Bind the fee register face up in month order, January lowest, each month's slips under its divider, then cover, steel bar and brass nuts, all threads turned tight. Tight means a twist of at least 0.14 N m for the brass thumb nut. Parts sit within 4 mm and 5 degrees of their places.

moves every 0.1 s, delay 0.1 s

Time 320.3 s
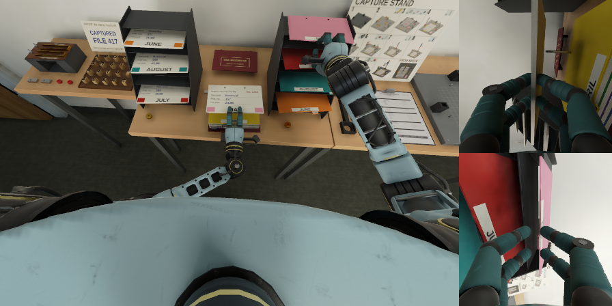C567 R576591382510527596503404527012t519486631i519514631m481514631r481486631e602594262 L504628346502489599501599511000t518507629i519491631m481491631r481507630e439616253 E504567

L499508499499500500500
L499508499
hold
hold
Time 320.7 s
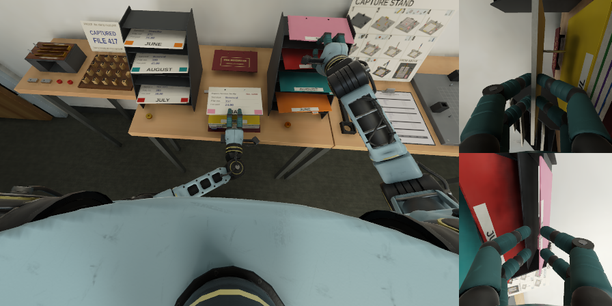C567 R577591382510527596503404527012t519486631i519514631m481514631r481486631e602594262 L504631346502490599501600510000t518507630i519491631m481491631r481507630e440616253 E504567

hold
hold
Re509490503
R498498499e519477505
Re526465508 Lm500528481r500479490
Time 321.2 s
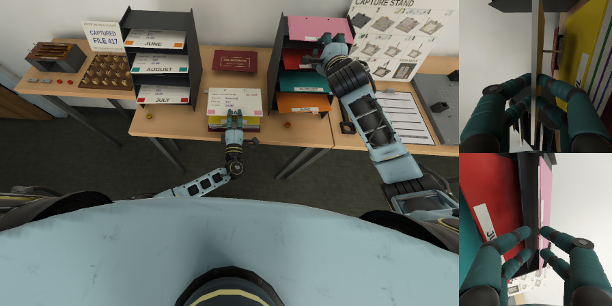C567 R576591382510527596503404527012t519486631i519514631m481514631r481486631e603594262 L504631346502491600501600509000t518507630i519491631m481491631r481507630e440616253 E504567

Re526460509
R500499499499499500500e523459509
Re519460509
Re515462509
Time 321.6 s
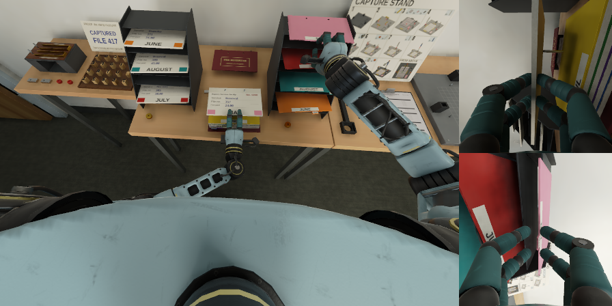C567 R576590382510527596503404527012t519486631i519514631m481514631r481486631e611581265 L504631346502491600501600509000t518507630i519491631m481491630r481507630e440616253 E504567

Re512463509
Re509465509
R500499498500500500500e506472507
Re503483504
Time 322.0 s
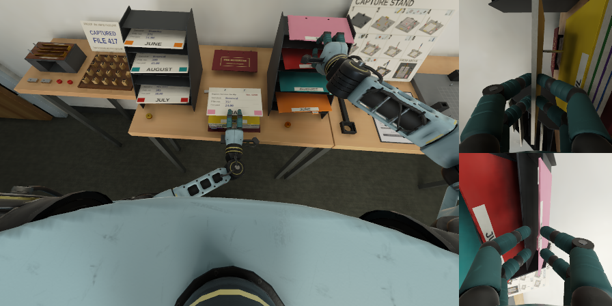C567 R576590382509528596503404527012t519486631i519514631m481514631r481486631e616569268 L504631346502491600501600509000t518507630i519491631m481491630r481507630e440616253 E504567

hold
R499499499
hold
hold
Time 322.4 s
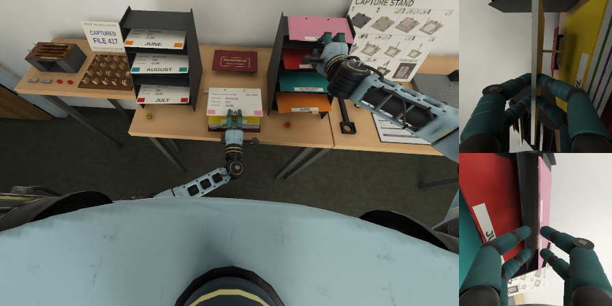C567 R577591382509528596503404527012t519486631i519514631m481514631r481486631e617564269 L504631346502491600501600509000t518507630i519491631m481491630r481507630e440616253 E504567

R499499503 L499500499498501499500
R499499507 L500501499497501499500
R500499512 L499502499495501499500
R500499514 L499502500494500500500
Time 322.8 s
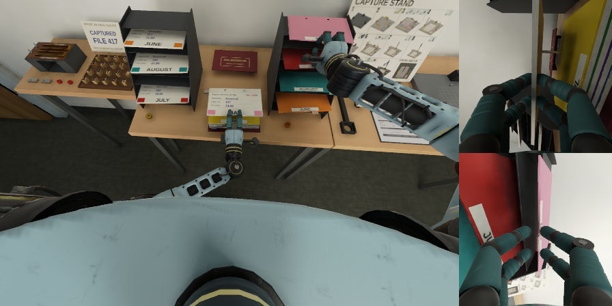C567 R577591384509528596503404528012t519486631i519514631m481514631r481486631e616565269 L504632346503493600502600507000t518507630i519491631m481491630r481507630e440616252 E504567

R500499516 L499503500493500500500
R500498516 L500503500493500500500
R500498514 L499502500493500500500
R500499511t500505500i500496500m500496500r500505500 L499502500493500500500
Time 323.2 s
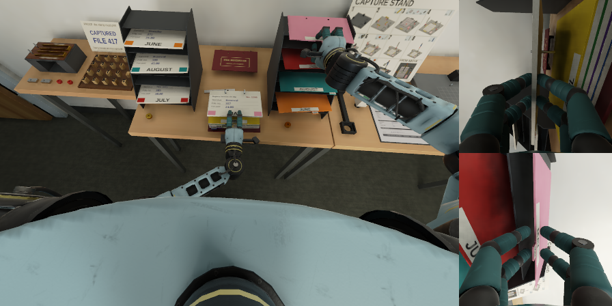C567 R577591390509528596503404528012t519486631i519514631m481514631r481486631e614565273 L504633347503502600502600498000t518508630i519492631m481491630r481507630e440616251 E504567

R500499506 L499502499494500500500
Rt500506500 L499502499495500500500
R499499500t500506500i500496500m500496500r500505500 L499501499497500500500
Ri500496500m500496500r500505500
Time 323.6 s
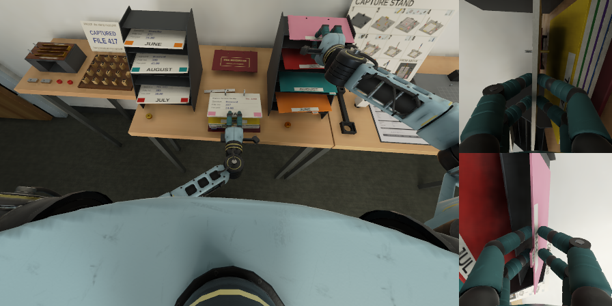C567 R577591392509528596503404528003t519491631i519510631m481511631r481490631e612566275 L504634347503509600501600491000t518508630i519492631m481491630r481507631e440616249 E504567

Rt500502499i500496500r500505500 Lt500488495i500527482m500529480r500479489
Rt500504498i500496498m500497498r500504498 L499499499500500500500
Rt500511494i500486493m500487493r500513493
Rt500517491i500477487m500478487r500522486
Rt500518490i500475485m500475486r500524485
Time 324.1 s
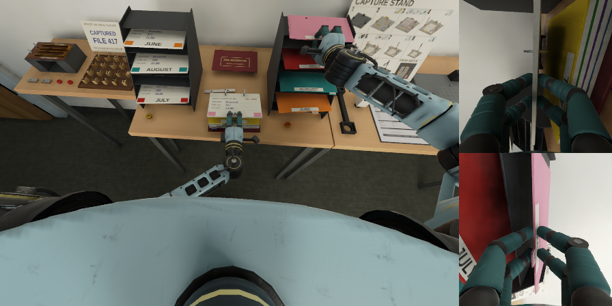C567 R577591392509528596503404528000t519494631i519509631m481509630r481494631e612566275 L504635347503510599501599490000t518508630i519492631m481491630r481507631e440616249 E504567

hold
Rm500477487
L500499499499500500500t500494498i500515493m500516492r500489496
L500500499497500500500t500499500i500499500m500500501r500501500
L499500500495500500500t500502500i500498500m500498500r500502500
L499501500493500500500t500504500i500496500m500496500r500504500
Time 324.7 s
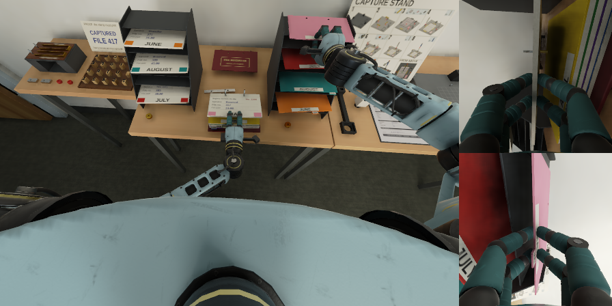C567 R577591392509527596502404527000t519495631i519508630m481507630r481495630e612566275 L505635347503512599501599488001t518508630i519491631m481490631r481508631e441617249 E504567

L499501500491500501500m500497499
L499501499490500501500
R499499496 L499501500490500501500m500500499
R499498490502500500500 L499501500490500501500r500500499
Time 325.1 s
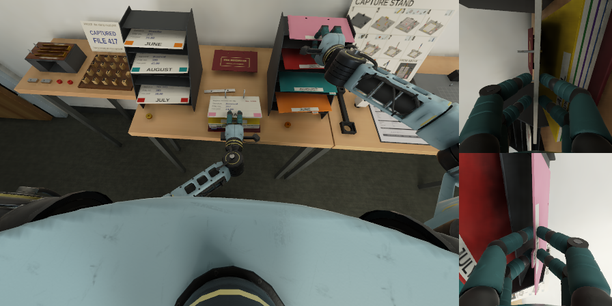C567 R577591392509527596502404527000t519495631i519508630m481507630r481495630e612566275 L504635347503521598500598478009t518512630i519487631m481487631r481512631e442617247 E504567

R499497478505500499500 L499500500491500501500
R498495465509499499500 L499500499493500500500
R497494454511499499500e518500469 L499500496495500500500t500500499
R496494448512499499500e518498466 L499499491
